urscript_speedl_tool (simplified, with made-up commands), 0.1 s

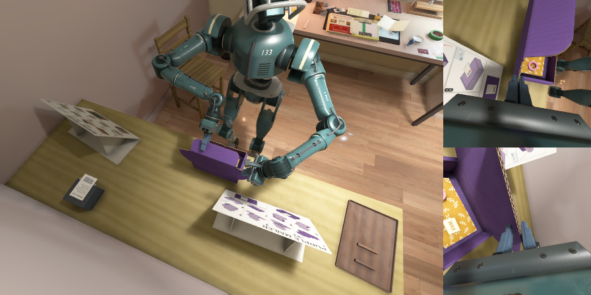R -90 770 394, -30 58 -76, -22 -82 -54, 18. L 84 818 292, -51 84 21, 38 0 93, 2. Base. Camera 1007, -2 89 45, 100 2 0

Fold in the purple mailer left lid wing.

right: speedl(in_tool([0.000, 0.000, 0.000, 0.00, 0.00, 0.00]), a=5)
right: rq_move(199)
left: speedl(in_tool([0.000, 0.000, 0.000, 0.00, 0.00, 0.00]), a=5)
left: rq_move(255)
set_base([0.000, 0.000, 0.00])
